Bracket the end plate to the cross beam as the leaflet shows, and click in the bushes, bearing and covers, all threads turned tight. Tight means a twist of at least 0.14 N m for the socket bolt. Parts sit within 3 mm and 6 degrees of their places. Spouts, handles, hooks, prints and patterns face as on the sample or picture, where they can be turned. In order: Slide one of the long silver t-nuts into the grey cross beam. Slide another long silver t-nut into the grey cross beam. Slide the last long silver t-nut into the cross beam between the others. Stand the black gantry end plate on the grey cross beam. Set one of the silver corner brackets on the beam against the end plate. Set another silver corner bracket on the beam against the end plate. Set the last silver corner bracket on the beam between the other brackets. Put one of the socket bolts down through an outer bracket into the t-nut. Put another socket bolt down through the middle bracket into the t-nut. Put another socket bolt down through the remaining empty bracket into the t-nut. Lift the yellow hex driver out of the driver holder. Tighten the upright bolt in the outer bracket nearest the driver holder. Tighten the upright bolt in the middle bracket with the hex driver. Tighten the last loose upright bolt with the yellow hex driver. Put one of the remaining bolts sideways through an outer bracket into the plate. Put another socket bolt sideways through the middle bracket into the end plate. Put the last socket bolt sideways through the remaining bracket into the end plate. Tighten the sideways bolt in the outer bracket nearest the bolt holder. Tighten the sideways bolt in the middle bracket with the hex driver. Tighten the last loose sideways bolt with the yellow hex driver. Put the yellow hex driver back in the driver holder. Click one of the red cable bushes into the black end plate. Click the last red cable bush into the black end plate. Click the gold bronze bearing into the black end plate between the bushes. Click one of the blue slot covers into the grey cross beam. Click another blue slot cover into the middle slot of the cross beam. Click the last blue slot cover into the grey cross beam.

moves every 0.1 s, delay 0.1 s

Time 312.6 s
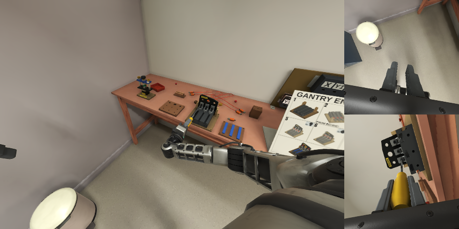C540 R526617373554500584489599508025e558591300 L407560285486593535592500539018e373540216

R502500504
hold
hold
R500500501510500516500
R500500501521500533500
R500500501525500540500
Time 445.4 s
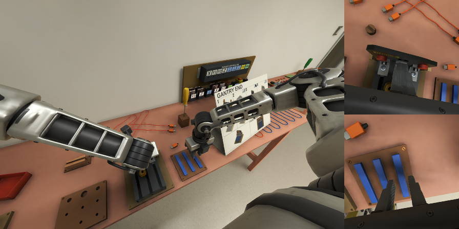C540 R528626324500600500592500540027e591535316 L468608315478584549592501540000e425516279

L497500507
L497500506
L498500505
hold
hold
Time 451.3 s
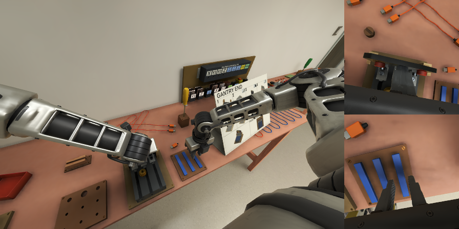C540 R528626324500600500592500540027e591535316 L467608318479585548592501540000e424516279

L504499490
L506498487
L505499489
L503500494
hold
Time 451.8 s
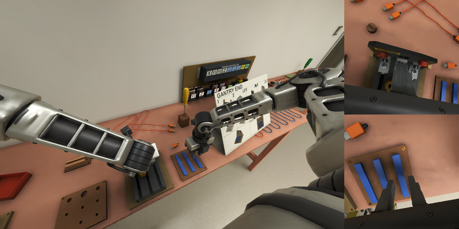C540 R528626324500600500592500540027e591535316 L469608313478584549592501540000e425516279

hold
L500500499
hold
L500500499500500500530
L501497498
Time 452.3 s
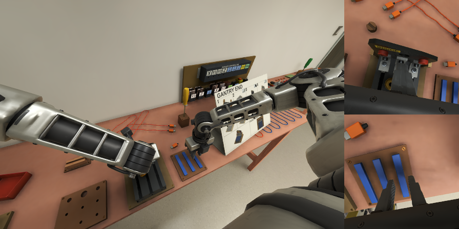C540 R528626324500600500592500540027e591535316 L469608312478584549592501540000e426516279

L502494496
L503493492503497501500
L503495487506494504509
L504504482510489507500
L503513481514486509500e532532514
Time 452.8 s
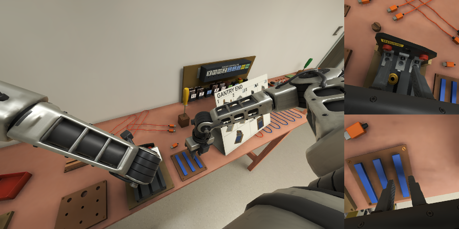C540 R528626324500600500592500540027e591535316 L470606308472580552589501546039e429515280

L503518483514486509500e527546512
L501520487512489507500e522547507
L501516492507493504500e512535502
L500509496503497502500e503520500
L500504499e498508500
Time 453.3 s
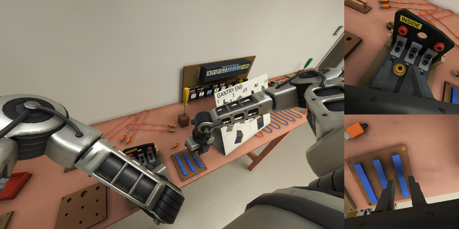C540 R528626324500600500592500540027e591535316 L471614301452565559578500563039e442534284

hold
hold
hold
L499502501
L499504502
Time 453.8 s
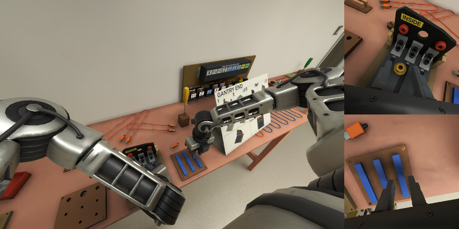C540 R528625324500600500592500540027e591535316 L471614301452564559578500563039e442536284

L498506502
L498507502
L497508503501500500500e498507499
L497508503e494511498
L498506502e493511498
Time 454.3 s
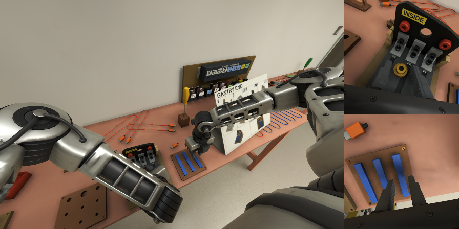C540 R528626324500600500592500540027e591535316 L470619302452564560578500563039e441539284

Le494507499
L500501501
hold
L500500500
L500500499500500500461
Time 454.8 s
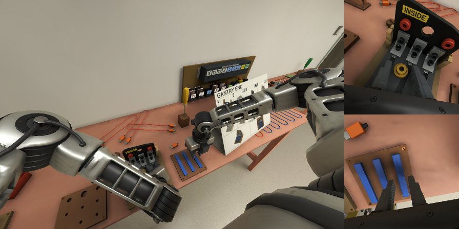C540 R528626324500600500592500540027e591535316 L470620303452564560578500563039e439542283

hold
hold
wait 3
L501497500
L500494500499500499500
L496490499498500497500
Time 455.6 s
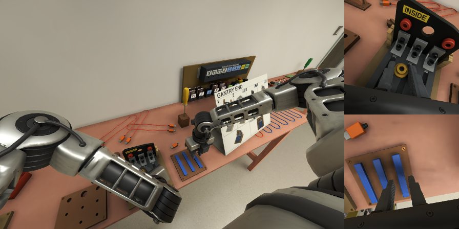C540 R528626324500600500592500540027e591535316 L470619303452564560578500563027e439542283

L490488496495499493500
L481489490489499486500
L473492486483498479500
L467497484479497474500e419474463
L465500483476497471500e419479448
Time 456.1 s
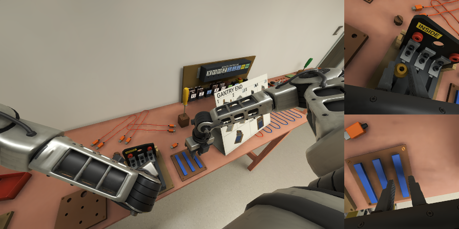C540 R528626324500600500592500540027e591535316 L462614299465581547576495564027e419533279

L464503485474496470500e428487440
L463505488473496471500e445499442
Re499501500 L462506494473495472500e460516449
L462508497472495472500e473533460
L462510497472496473500e489537480
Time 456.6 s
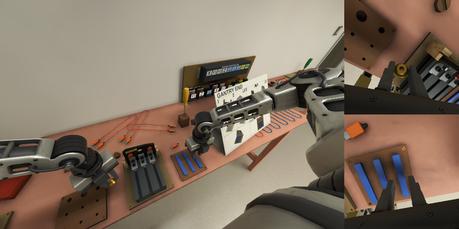C540 R528626324500600500592500540027e591535316 L443616293513599502566490574027e385530251

L466512498474498476500e502532499
L472512500479498481500e509525511
L481513501486499487500e511521513
L489514501492499493500
L495512500496500497500
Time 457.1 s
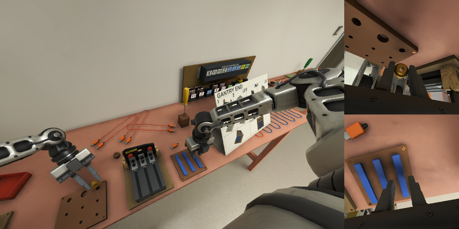C540 R528626324500600500592500540027e591535316 L426622292550579465559499580027e385546249

L498508500
hold
hold
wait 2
L500501501
L500503501
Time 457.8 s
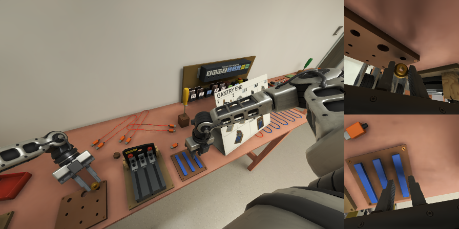C540 R528626324500600500592500540027e591535316 L425626292552577462559500580027e387549251

L500504500
L500504500
L500505500
L500505500
L500504500500500501500
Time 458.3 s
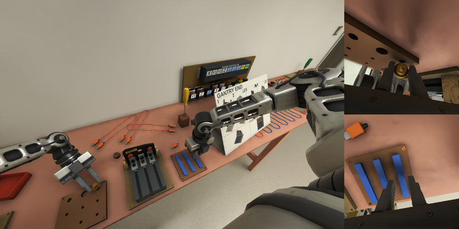C540 R528626324500600500592500540027e591535316 L425628293552577462559500580027e388550251

L500504501
L500503500
L500502500
hold
hold
L500501500500500500510
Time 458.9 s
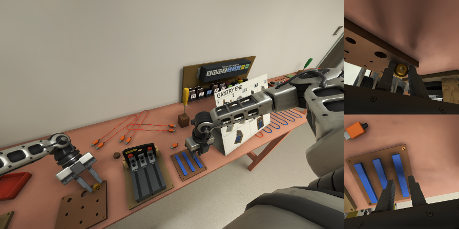C540 R528626324500600500592500540027e591535316 L425629293551577462559500580027e388551252

hold
hold
hold
hold
L500498500
L500495500
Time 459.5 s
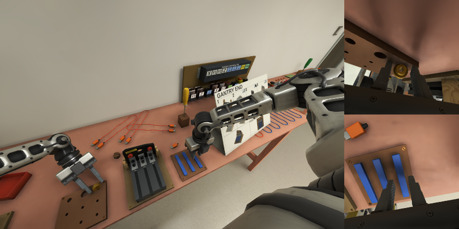C540 R528626324500600500592500540027e591535316 L425630293551577462559500580037e388551252

L500492500501500502500
L501491500504500506500
L502492498509500513500
L503495497515500520503
L504499496520500528500
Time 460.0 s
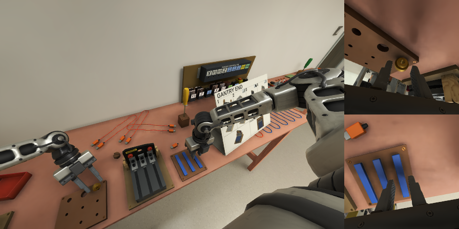C540 R528626324500600500592500540027e591535316 L425626292540587470559501580038e385546249

L505500496523500533500
L506499496524500534500
L506498496524500532500
L505497497523500530500
L505496499521500527500
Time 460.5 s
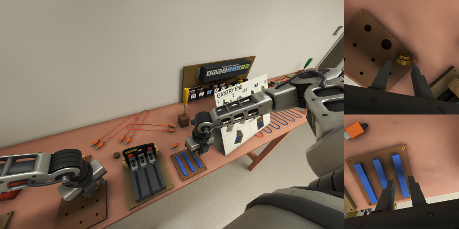C540 R528626324500600500592500540027e591535316 L428625290484598511560501580040e384533250

L504496500516500520500
L503497500510499512500
L501498500504499505500
L500499500501500502500
hold
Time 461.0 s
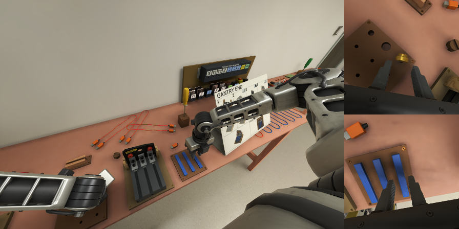C540 R528626324500600500592500540027e591535316 L429624289460586530559500581040e392537260

L500501500
hold
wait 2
L499501500
hold
hold
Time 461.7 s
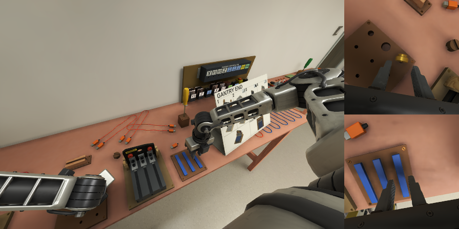C540 R528626324500600500592500540027e591535316 L429624289459586530559500581040e393537260

hold
L500501500
L499502500501500501500
L499505501
L498507501501500501500
L497508501501500501500
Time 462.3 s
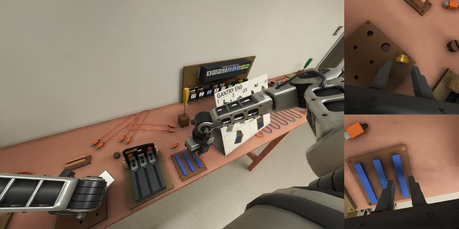C540 R528626324500600500592500540027e591535316 L429626290458586531559500581040e393538260

L497507502501500501500
L498506502
L498506501
L498504501
L499502501
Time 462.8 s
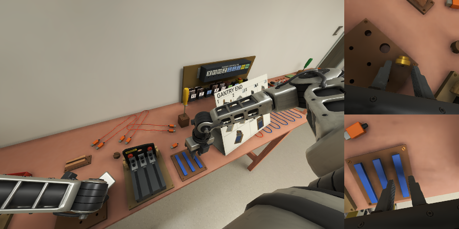C540 R528626324500600500592500540027e591535316 L428629290458585532559500581040e393540261

hold
hold
L500500500500500500460
hold
hold
hold
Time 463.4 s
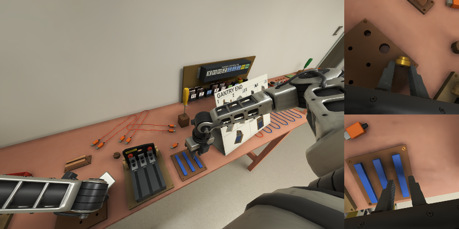C540 R528626324500600500592500540027e591535316 L427629291457585532559500581027e393541261

hold
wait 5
L500497501
L501493501
L504487501
L509482503e505489506
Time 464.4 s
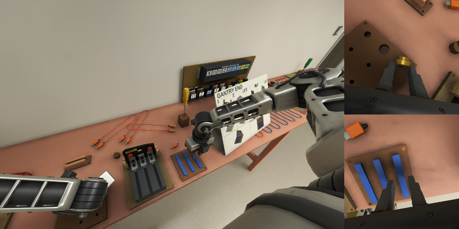C540 R528626324500600500592500540027e591535316 L428627291458585532559500580026e393540261

L519476507e512486513
L530473511500502500500
L541472516499508500500
L548474519499515500500
L553477521499522499500
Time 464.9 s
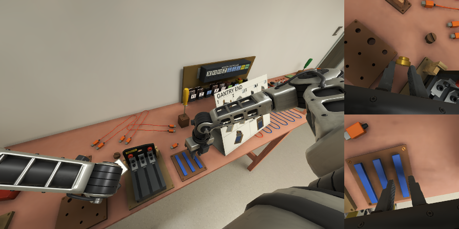C540 R528626324500600500592500540027e591535316 L443615296460585534566500576026e400534268

L554481522498526498500
L549486522498524498500
L540491522499519499500
L526497520500513500500
L514503516501508500500
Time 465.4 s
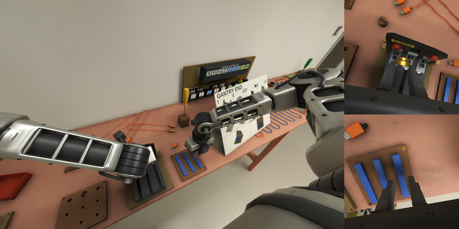C540 R528626324500600500592500540027e590535316 L468607308478587544590501544025e414528276

L504505511
L499504507
hold
L499501501
hold
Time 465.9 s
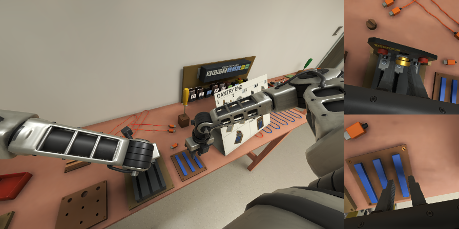C540 R528626324500600500592500540027e591535316 L470608312480586546592500540025e417529278

hold
L500500500498500499500
L500500500495500498500
L499499500493500497500
L498499501492500496500
L498499501493500496500
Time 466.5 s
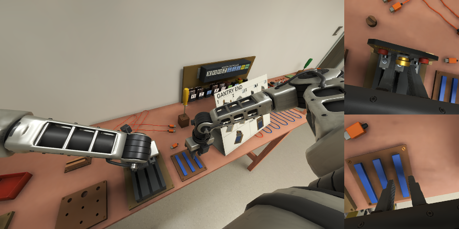C540 R528626324500600500592500540027e591535316 L469608312483590539592500540025e415529277

L499499501495500497500
L500500500497500499500
hold
hold
hold
R499496500
